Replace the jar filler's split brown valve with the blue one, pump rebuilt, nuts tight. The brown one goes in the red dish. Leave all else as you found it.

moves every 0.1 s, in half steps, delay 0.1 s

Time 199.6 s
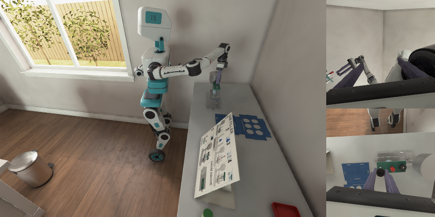C537 R606648522500600500539500592029e547596478 L523624613538423449424442530128e427657629

R499522502
R500514500
R501506498502500501500
hold
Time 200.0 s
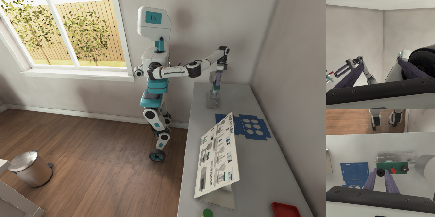C537 R606651522500600500539500592029e547598478 L523624613538423449424442530128e427657629

hold
hold
R499514502
R499528502
R500530500
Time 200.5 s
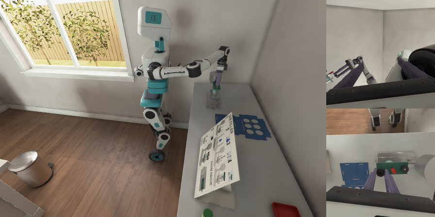C537 R606652522500600500539500592029e547599477 L523624613538423449424442530128e427657629

R501522498
R500516500
R500510500
hold
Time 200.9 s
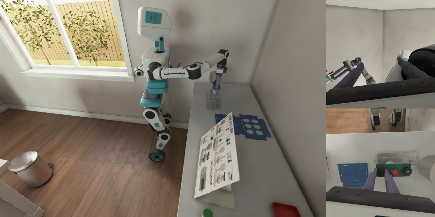C537 R606657522500600500539500592029e547601477 L523624613538423449424442530128e427657629

hold
R500504500500544500500
R500504500500588500500
R500504500500602500500
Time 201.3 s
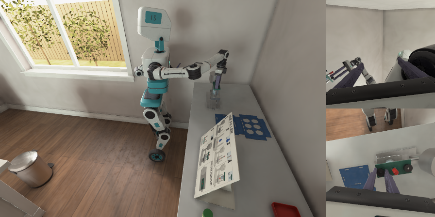C537 R606657522500600500559500581029e547601477 L523624613538423449424442530128e427657629

R500504500500604500500
R500504500500604500500
R500504500500604500500e497490498
R500504500500604500500
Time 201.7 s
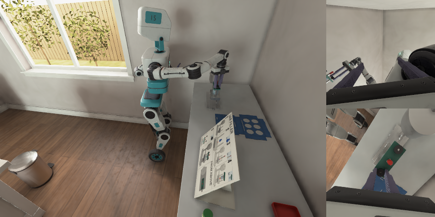C537 R606657522500600500599500516029e547601476 L523624613538423449424442530128e427657629

R500504500500604500500
R500504500500604500500
R500504500500604500500
R500504500500604500500
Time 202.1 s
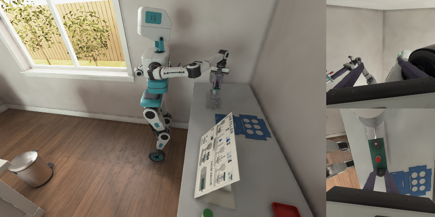C537 R606657522500600500581500442029e546599476 L523624613538423449424442530128e427657629

R500504500500604500500
R500504500500606500500
R500504500499606502500
R500504500499604502500
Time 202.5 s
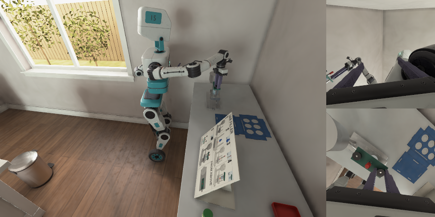C537 R606658522500600500506500400029e546598476 L523624613538423449424442530128e427657629

R500504500500604500500e497488501
R500504500500604500500
R500504500500604500500
R500504500500604500500
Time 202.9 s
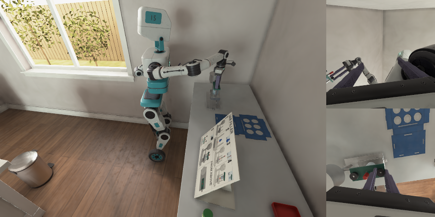C537 R606658522500600500441500419029e546596477 L523624613538423449424442530128e427657629

R500504500500604500500
R500504500500604500500
R500504500500604500500
R500504500500604500500
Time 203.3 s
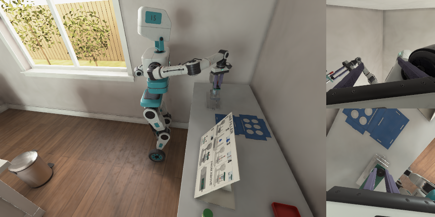C537 R606658522500600500401500484029e545595477 L523624613538423449424442530128e427657629

R500504500500598500510
R500504500500562500508
hold
hold
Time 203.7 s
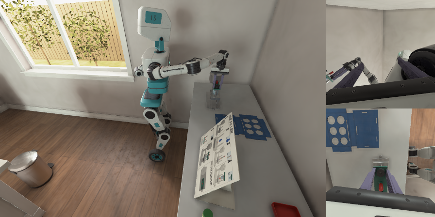C537 R606658522500600500408500540039e545593477 L523624613538423449424442530128e427657629

R500500500500492500500
R500498500500454500500
R500498500500414500500
R500500500500396500500e500500500
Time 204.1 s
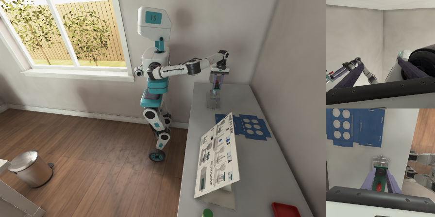C537 R606658522500600500401500517037e545594477 L523624613538423449424442530128e427657629

R500502500500390500500
R500500500500390500500
R500500500500392500500
R500500500500392500500
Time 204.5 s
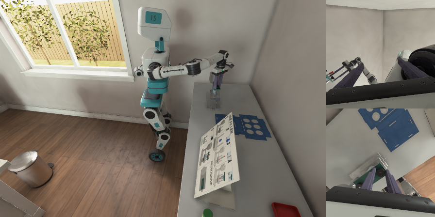C537 R606658522500600500428500431037e546596477 L523624613538423449424442530128e427657629

R500498500500390500500
R500500500500390500500
R500500500500392500500
R500500500500392500500
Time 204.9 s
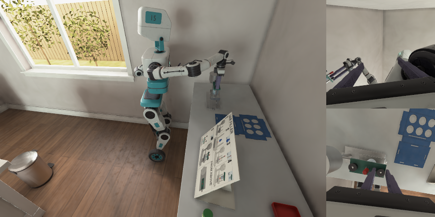C537 R606658522500600500492500400037e546597477 L523624613538423449424442530128e427657629

R500500500500390500500
R500500500500390500500
R500500500500392500500
R500500500500392500500
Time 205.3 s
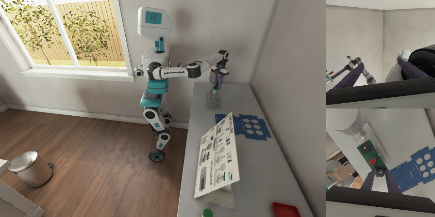C537 R606658522500600500576500435037e546599476 L523624613538423449424442530128e427657629

R500500500500390500500
R500500500500390500500e500500500
R500500500500392500500
R500500500500392500500
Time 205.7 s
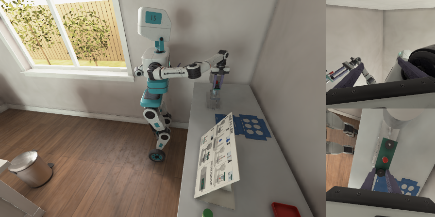C537 R606658522500600500600500502037e546600476 L523624613538423449424442530128e427657629

R500500500500390500500
R500500500499390502500
R500500500499392502500
R501500503500392500500
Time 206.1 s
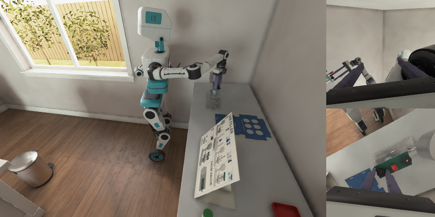C537 R606658522500600500558500582037e547602476 L523624613538423449424442530128e427657629

R500500500500390500500
R500500500500390500500
R500500500500400500500
R500500500500438500500
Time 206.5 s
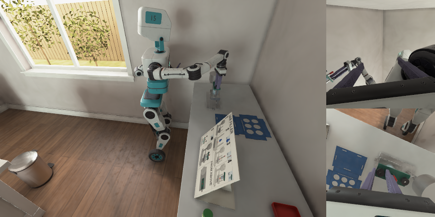C537 R606658522500600500489500599037e547602476 L523624613538423449424442530128e427657629

R500500500500478500500
hold
R500500500500500500463
hold
hold
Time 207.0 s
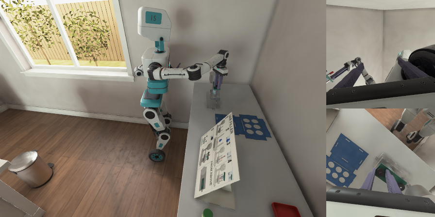C537 R606658522500600500471500596037e547603476 L523624613538423449424442530128e427657629

hold
hold
hold
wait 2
R500500500500546500500e498492499
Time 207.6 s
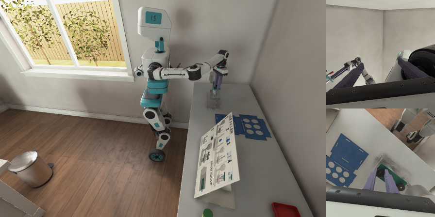C537 R606658522500600500471500596028e547603476 L523624613538423449424442530128e427657629

R500500500500594500500
R500500500500608500500
R500500500500608500500
R500500500500610500500
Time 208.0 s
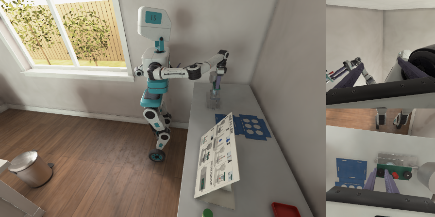C537 R606658522500600500545500589028e547602476 L523624613538423449424442530128e427657629

R500500500500610500500
R500500500500608500500
R500500500500608500500
R500500500500610500500e499488502
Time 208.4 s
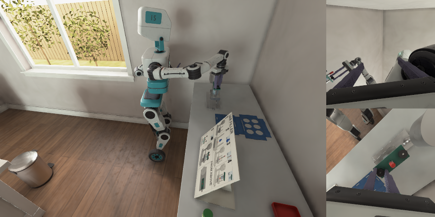C537 R606658522500600500593500537028e547601476 L523624613538423449424442530128e427657629

R500500500500610500500
R500500500500610500500
R500500500500610500500
R500500500500608500500
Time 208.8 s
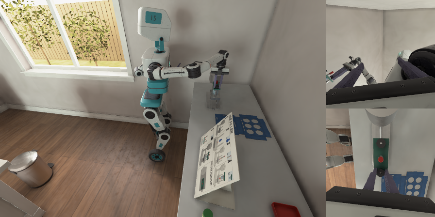C537 R606658522500600500589500455028e546599476 L523624613538423449424442530128e427657629

R500500500500608500500
R500500500500610500500
R500500500500610500500
R500500500500608500500
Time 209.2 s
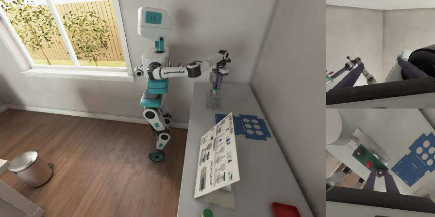C537 R606658522500600500517500401028e546598476 L523624613538423449424442530128e427657629

R500500500500608500500e497488501
R500500500500610500500
R500500500500610500500
R500500500500610500500
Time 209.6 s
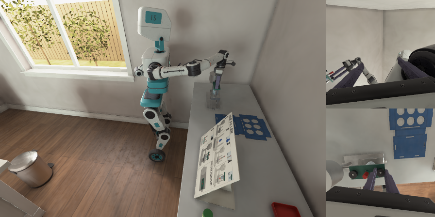C537 R606658522500600500439500421028e546596477 L523624613538423449424442530128e427657629

R500500500500610500500
R500500500500608500500
R500500500500608500500
R500500500500610500500
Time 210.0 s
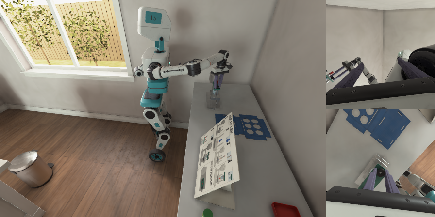C537 R606658522500600500402499481028e546595477 L523624613538423449424442530128e427657629

R500500500500602500510e496484502
R500500500500562500509
R500500500500522500500
hold
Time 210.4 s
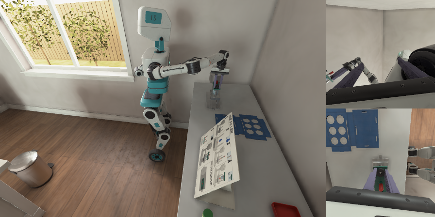C537 R606658522500600500408500540038e545593477 L523624613538423449424442530128e427657629

hold
hold
R500500500500492500500
R500500500500454500500
R500500500500412500500
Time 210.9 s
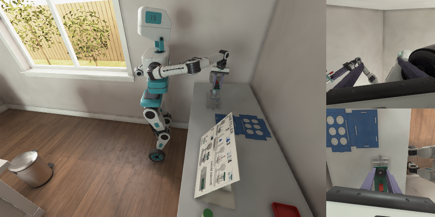C537 R606658522500600500406500533037e545593477 L523624613538423449424442530128e427657629

R500500500500394500500
R500500500500392500500
R500500500501392498500
R500500500501390498500
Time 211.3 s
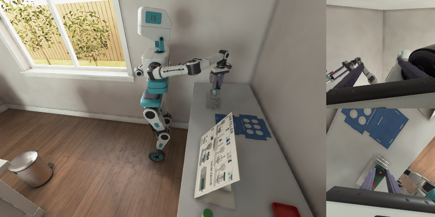C537 R606658522500600500410500456037e546595477 L523624613538423449424442530128e427657629

R500500500500390500500
R500500500500392500500
R499500502500392500500
R500500500500390500500
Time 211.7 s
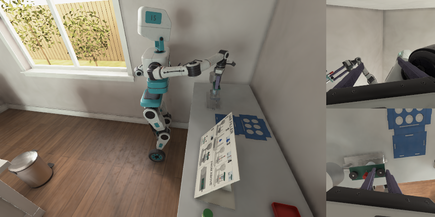C537 R606658522500600500462500408037e546597477 L523624613538423449424442530128e427657629

R500500500500390500500
R500500500500392500500
R500500500501392498500
R500500500501390498500e499500497
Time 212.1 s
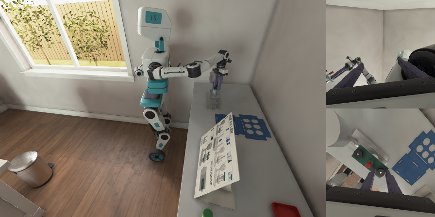C537 R606658522500600500543500410037e546599477 L523624613538423449424442530128e427657629

R500500500500390500500
R500500500500392500500
R500502500500392500500
R500500500500390500500
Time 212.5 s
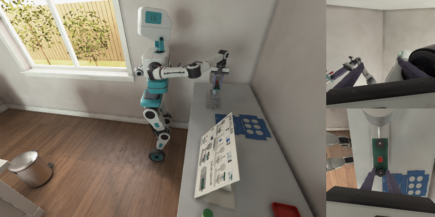C537 R606658522500600500596500471037e546600476 L523624613538423449424442530128e427657629

R500500500500390500500
R500500500500392500500
R500500500500392500500
R500500500500390500500
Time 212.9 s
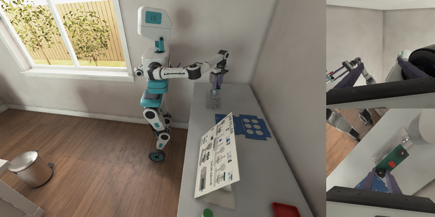C537 R606658522500600501580500560037e547602476 L523624613538423449424442530128e427657629

R500500500500390500500
R500500500500392500500
R500500500498392499500
R500500500498398499500
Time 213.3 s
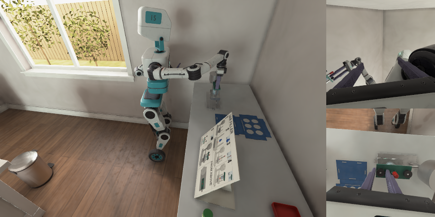C537 R606658522500600501520499598037e547603476 L523624613538423449424442530128e427657629

R500500500500436500500
Re498494499
R500500500500498500500
R500500500500500500463
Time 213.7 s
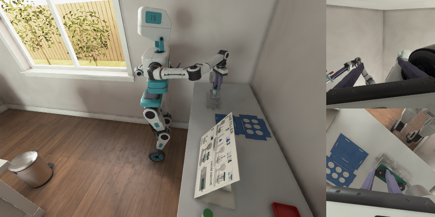C537 R606658522500600500471500596037e547603476 L523624613538423449424442530128e427657629

hold
R500500500
hold
hold
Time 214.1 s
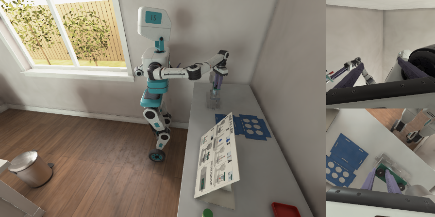C537 R606658522500600500471500596029e547602476 L523624613538423449424442530128e427657629

hold
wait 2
R500500500500546500500
R500500500500594500500
R500500500500608500500
